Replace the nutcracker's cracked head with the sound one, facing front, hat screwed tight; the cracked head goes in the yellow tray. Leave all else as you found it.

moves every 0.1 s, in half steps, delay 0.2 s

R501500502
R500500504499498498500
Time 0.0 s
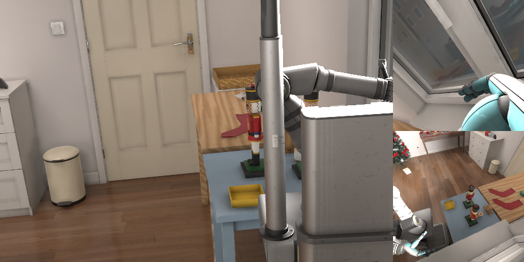C519 R628601614468522592594515529080t513490603i518589604m503590605e541580564

R498498510497494495500
R493496522492484486500
R486496537488472473500
R476494556486458460500
R463492572483444448500
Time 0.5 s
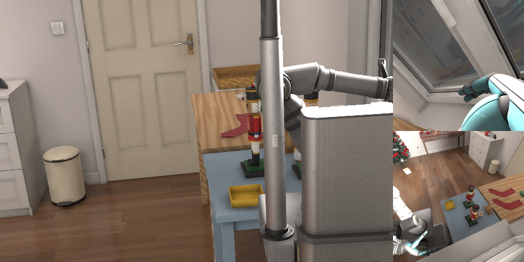C519 R627601615466524591594512532080t513490603i518589604m503590605e541579564

R451494583484434440500
R435502582480430450500
R417514574470434466500e539488470
R403522561463440477500e535494459
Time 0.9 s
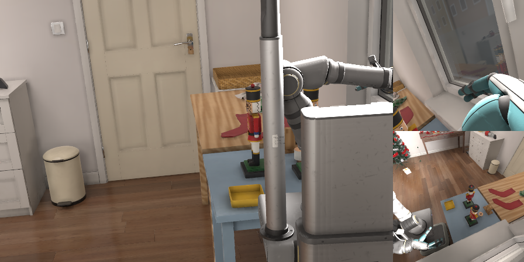C519 R621600625450545574580491559080t513490603i518589604m503590605e548576560

R398524550458444477500e537496451
R399520540459446474500e544496454
R400516533462446466500e550496458
R402510529468448461500e554496462
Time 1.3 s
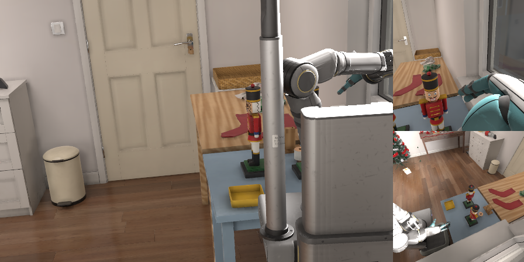C519 R602605636438570536546496589080t513490603i518589604m503590605e557574552

R405504526475450457500e557496467
R410496523481452456500e559496475
R416488520489454454500e560498484
R419480518496458454500e558498490
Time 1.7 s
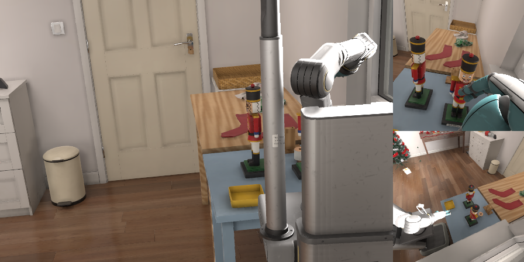C519 R585607640451587502517507598080t513490603i518589604m503590605e566573546

R424474518502462458500e554498494
R427470516507466462500e550496500
R432468513512470467500e545498503
R440468511513474473500e539498504
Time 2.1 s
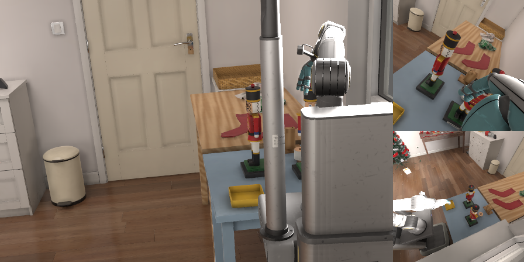C519 R574605642474596491496508600080t513490603i518589604m503590605e574573545

R448470509513478477500e531500506
R458474506511482483500e524498507
R469480505510488488500e518500504
R481488503508492494500
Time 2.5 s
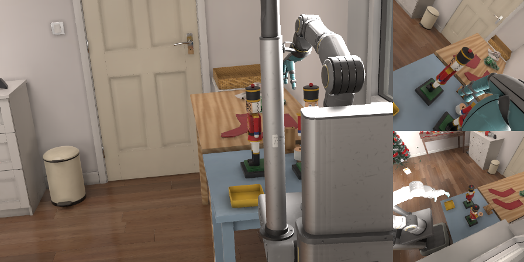C519 R563599644494600495480503598080t513490603i518589604m503590605e581572546

R492494502
hold
hold
hold
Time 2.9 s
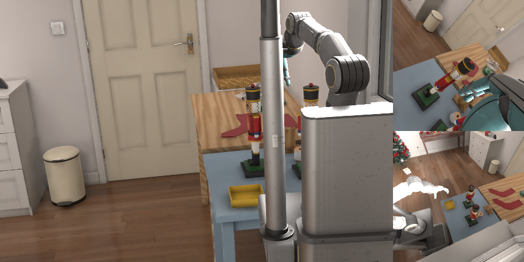C519 R559597644500600500475500597080t513490603i518589604m503590605e583572547

hold
hold
R502500504
hold
hold
R504500503
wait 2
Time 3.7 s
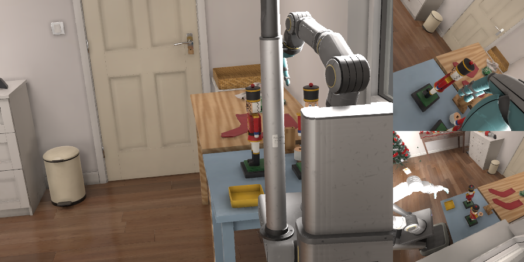C519 R559596645500600500474500597080t513490603i518589604m503590605e583572547

hold
R501492502e501490502
R501476502e501476502
R501456502e501460502
R501442502e500450504
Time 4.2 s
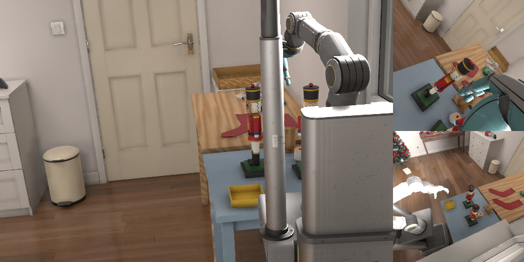C519 R559596645500600500474500597080t513490603i518589604m503590605e583572547

R501440502e500446504
R501442502e499446503
R501448502e498448501
R501456502e500450500
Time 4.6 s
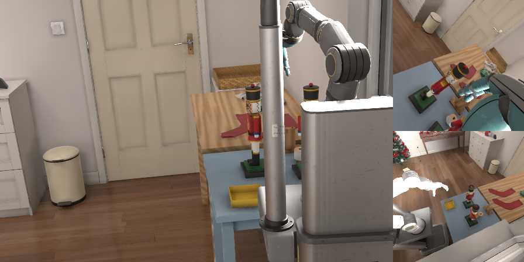C519 R559587645500600500474500597080t513490603i518589604m503590605e583564547

R501470502e501458497
hold
R504496503
hold
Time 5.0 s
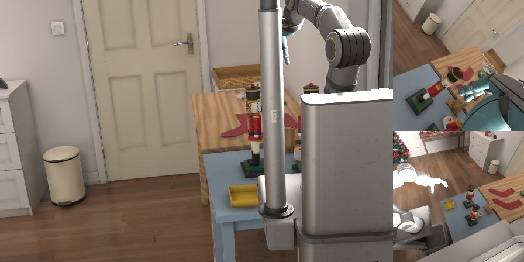C519 R559579645500600500474500597080t513490603i518589604m503590605e583554547

hold
hold
hold
B499504497
B496510491
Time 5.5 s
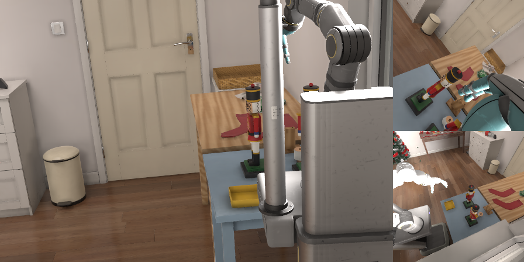C519 R559579645500600500474500597080t513490603i518589604m503590605e584554547

B493517485
B491524479
B489530473
B487537467
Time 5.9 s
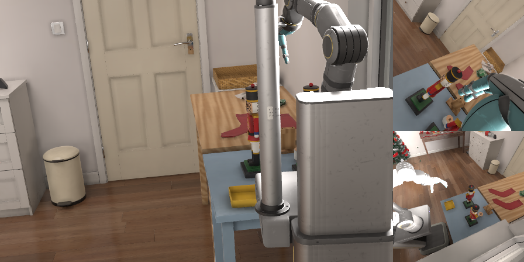C519 R558579644500600500477500597080t513490603i518589604m503590605e580554545

B485543462
B483549457
B481553452
B480558448
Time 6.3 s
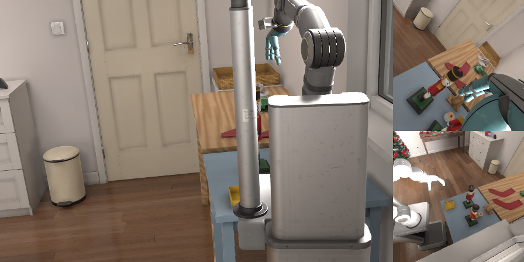C519 R550579640500600500487500599080t513490603i518589604m503590605e559554539

B479562445
R499500503 B478566442
B477569439
B477571437
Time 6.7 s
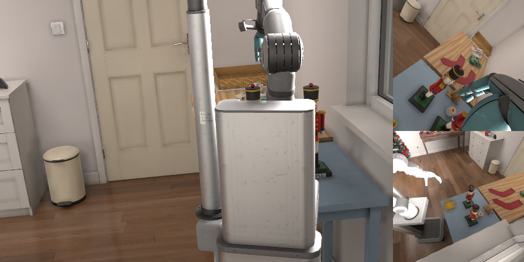C519 R538579636500600500502500600080t513490603i518589604m503590605e531554535

B476572436
B476573435
B476574435
B476573436
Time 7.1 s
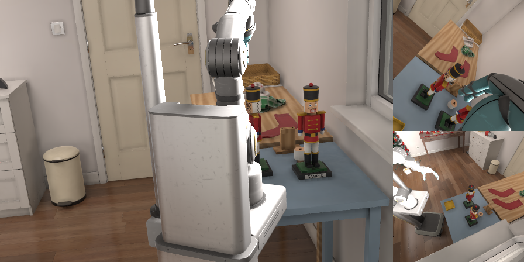C519 R526579634500600500517500598080t513490603i518589604m503590605e507554535

B477571437
B477569439
B478567441
B479563444
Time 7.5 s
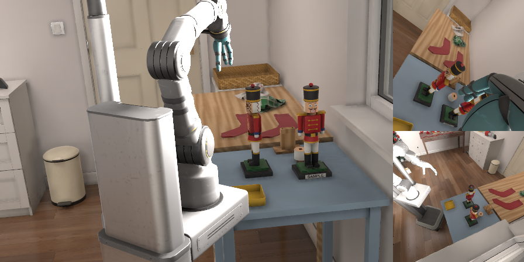C519 R511579634500600500535500594080t513490603i518589604m503590605e474554540

B480559447
B481555451
B482550456
B484544461
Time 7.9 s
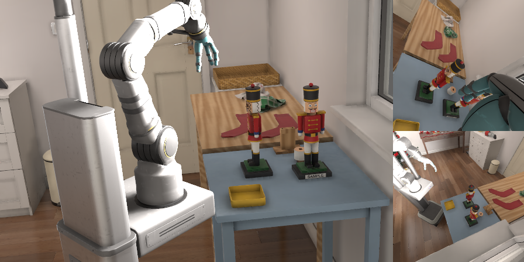C519 R497579637500600500551500586080t513490603i518589604m503590605e441554553

B486538466
B489532471
B491526477
B493519483
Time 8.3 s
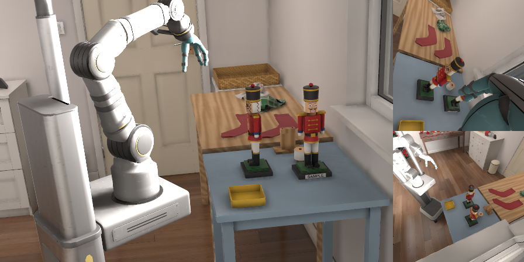C519 R488579640500600500560500580080t513490603i518589604m503590605e425554561

B495512489
hold
B501504497
B505510495
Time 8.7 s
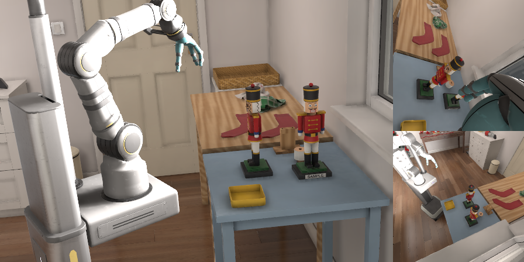C519 R485579642500600500564500577080t513490603i518589604m503590605e420554565

B508518490
B512526485
B515533480
B518540476
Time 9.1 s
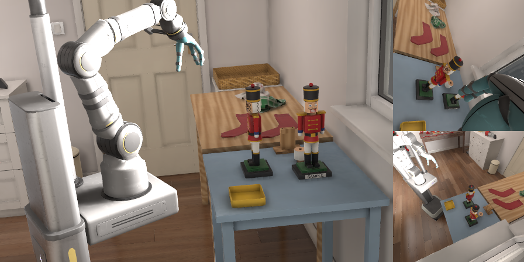C519 R485579644500600501565499576080t513490603i518589604m503590605e419554569

B520546472
B523551469
B525556466
B528560464
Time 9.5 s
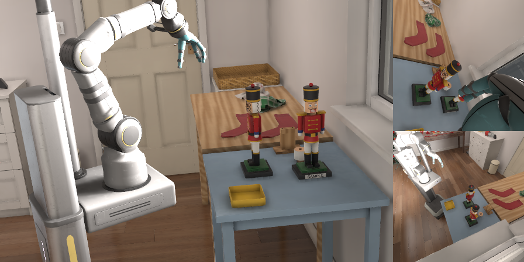C519 R487579657500600500570499572080t513490603i518589604m503590605e416554586

B529564462
B531566460
B531568459
B532569458
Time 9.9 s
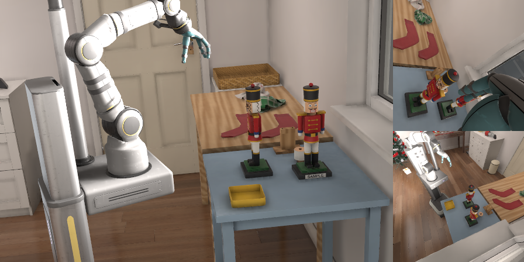C519 R491579676500600500577500564080t513490603i518589604m503590605e413554613

B532569458
B532567459
B530565460
B529563462
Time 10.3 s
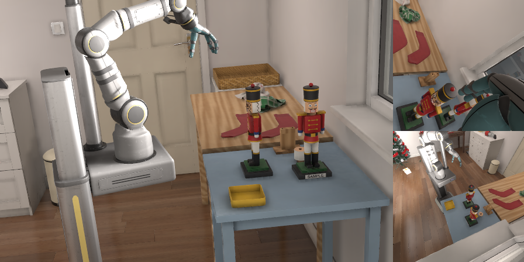C519 R499579701500600500585500553080t513490603i518589604m503590605e414554652

B527560464
B525556467
B523550469
B520544473
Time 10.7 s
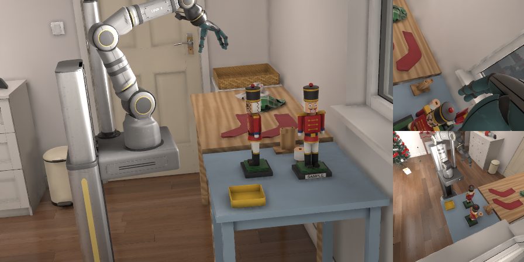C519 R507579718500600500589500545080t513490603i518589604m503590605e417554673

B517538477
B514532481
B511525485
B508517490
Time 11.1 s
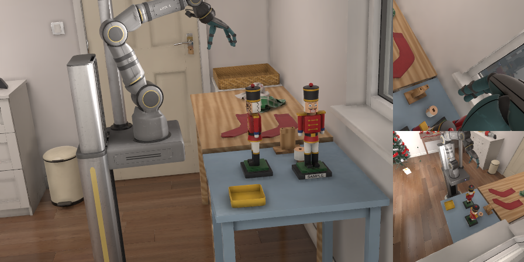C519 R516579732500600500593500537080t513490603i518589604m503590605e422554697

B504509494
hold
hold
hold
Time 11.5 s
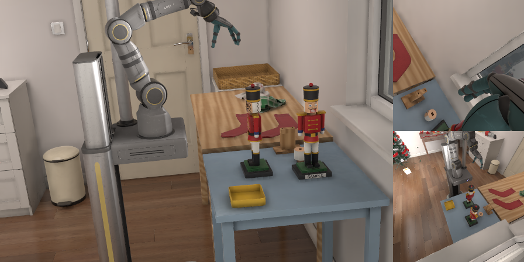C519 R519579736500600500594500535080t513490603i518589604m503590605e424554702

hold
hold
R506506494500512500500t500505501i500495501m500495500
R511512492500528500500
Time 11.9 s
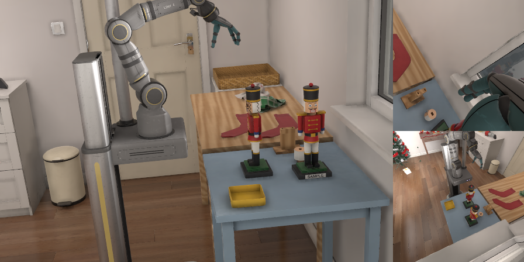C519 R519579736500600500594500535080t513490603i518589604m503590605e424554702

R518520486500544500500i500495501m500495500
R521524484500556500500t500506501i500497501m500499500
R526528481500566500500t500512501i500493501m500497500
R530530480500574500500t500501500i500500499m500499500
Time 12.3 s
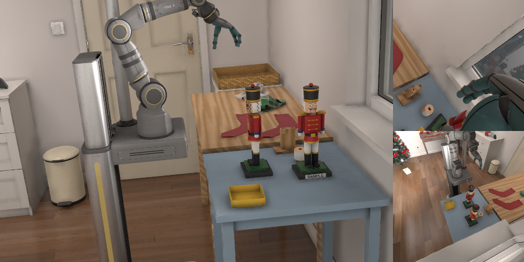C519 R521581734500600500598500518077t513495604i518584605m503585605e423554705

R532532479500576500500t500497499i500502499m500499500
R531530477500576500500t500494499i500504499
R529532478500576500500
R529532478500576500500
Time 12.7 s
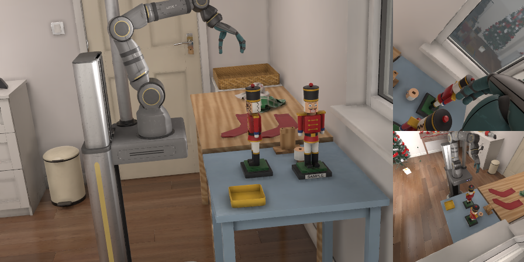C519 R525586731500600500597500474072t513498605i518582605m503583605e427553712

R531532477500578500500
R531532477500578500500
R531532477500578500500
R529534478501576497500
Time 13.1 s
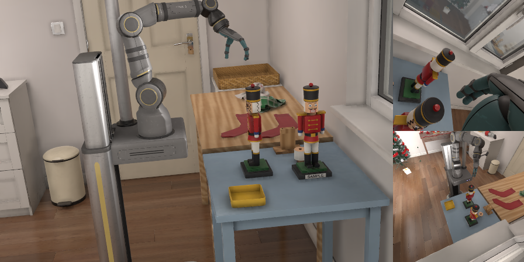C519 R530592727500600500575500433075t513496604i518583605m503583605e438551715

R529534478501576497500
R527536479500576500500
R527536479500578500500
R527538479500578500500
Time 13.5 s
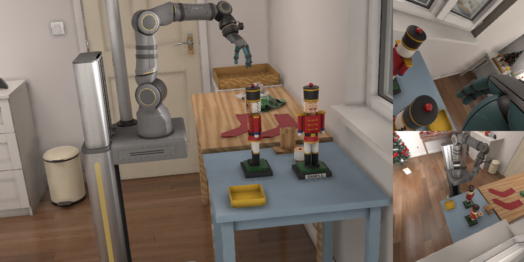C519 R535598724500600500537500407075t513496604i518583605m503583605e454551714

R525538480500576500500
R525538480500574500500
R522536482500570500500
R519534485500564500500
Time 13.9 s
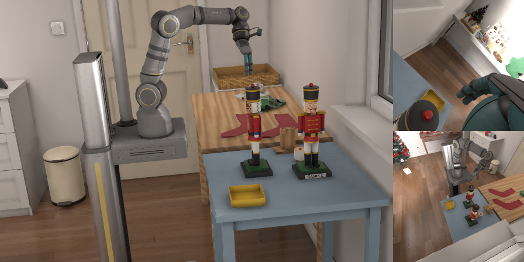C519 R539604721500600500496500400075t513496604i518583605m503583605e467554712

R514530488500554500500
R509524491500542500500
R504514495500524500500
hold
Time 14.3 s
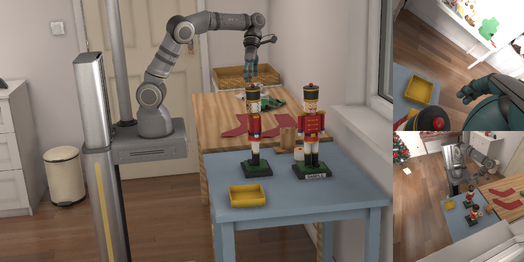C519 R543610718500600500454500411075t513496604i518583605m503583605e481560711

hold
hold
hold
hold
hold
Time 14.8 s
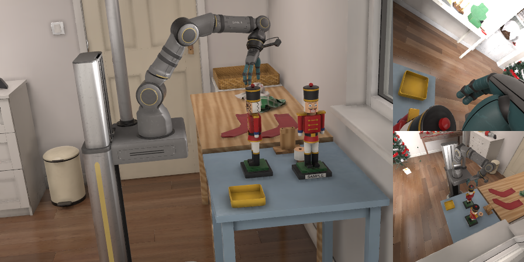C519 R543612718500600500448500414075t513496604i518583605m503583605e482561711

R499498498
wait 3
R499520498
R499542498
R499556498
R500554500
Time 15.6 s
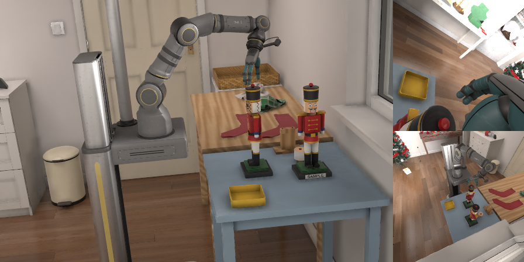C519 R543612717500600500448500414075t513496604i518583605m503583605e482561711

R500536500
hold
hold
hold
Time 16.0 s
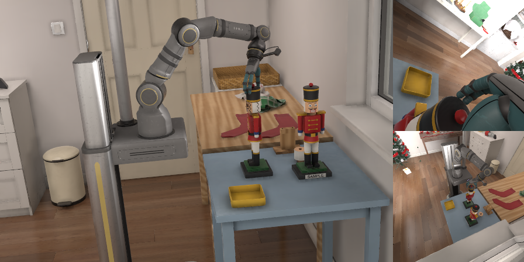C519 R543621718500600500448500414075t513496604i518583605m503583605e483561711

Rt500504500i500497500m500497500
Rt500506500i500494500m500495500
Rt500506500m500495500
Rt500506500i500495500m500495500
Rt500506500i500495500m500495500
Rt500506500i500494500m500495500
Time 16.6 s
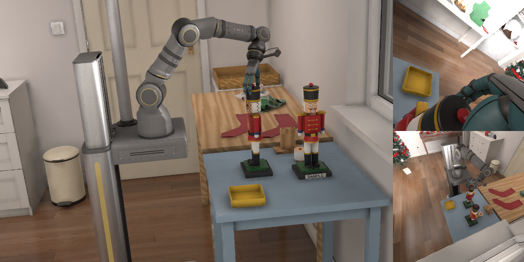C519 R543622718500600500448500414065t513501604i518578605m504579605e483561711

Rt500505500i500495500m500495500
Rt500505500i500495500m500495500
Rt499500500i500499500m500495500
Rt500506500i500496500m500499500
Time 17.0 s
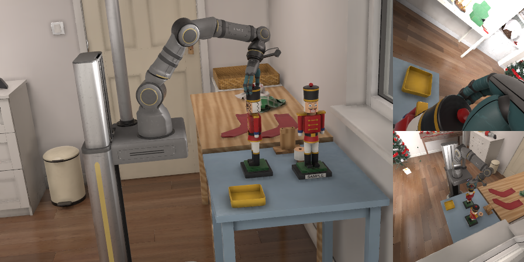C519 R543622717500600500448500414053t513507604i518572605m504572605e483561711

Rt501519498i500488499m500495499
Rt502531494i500480497m500491498
R501500497500498500500t502534492i499478497m500489498
R501500497500488500500t502534491i499477496m500487498
R501500497500474500500i499477496
R499500498500458500500
R499500498500446500500
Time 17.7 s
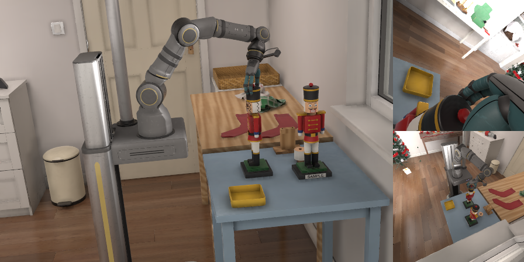C519 R543622717500600500452500413049t513509604i518571605m503571605e483561711

R499500498500432500500
R501500497500418500500
R502500499500396500500
R502500499500378500500
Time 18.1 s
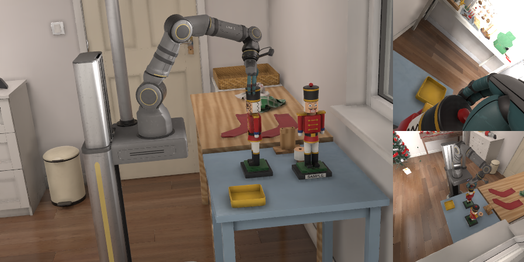C519 R543622718500600500490500400049t513509604i518570605m503571605e474556711

R499500498500368500500
R499500498500364500500
R499502498500368500500
R499502498500374500500
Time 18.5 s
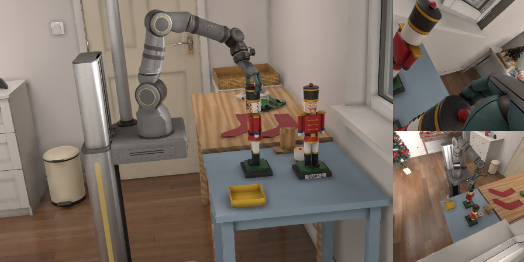C519 R542622718499600500562501421049t513509604i518570605m503571605e454551713

R501500497502384499500
R501500497502394499500
R501500497502400499500
R501502497500400500500
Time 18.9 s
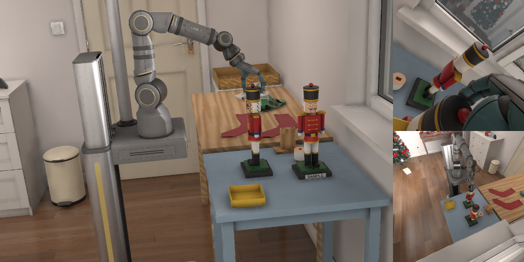C519 R542622718499600500598501482049t513509604i518571605m503571605e442550713

R503502496500400500500
R503500496502394499500
R503500496503382501500
R504500498503370501500
